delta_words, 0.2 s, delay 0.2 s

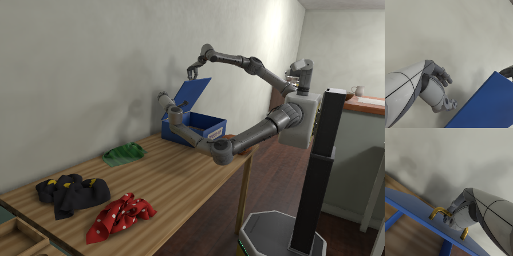R 21 241 1802, 8 100 -5, -86 10 49, 0, tips 18 48 132, 22 59 136, 6 53 134, -12 59 131. L -118 321 1553, 11 17 98, 78 59 -19, 44, tips 14 -21 134, 25 -81 136, 6 -81 136, -12 -82 132. Base. Camera 1426, 2 31 95, 100 -7 0

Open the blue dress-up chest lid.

R right 1 up 7 near 2 tipaway 0t501521490i500481492m500492496r500498499 L right 1 up 3 away 16 tipaway 11 cw 3 tipright 5 open 1t500500500 B500500500
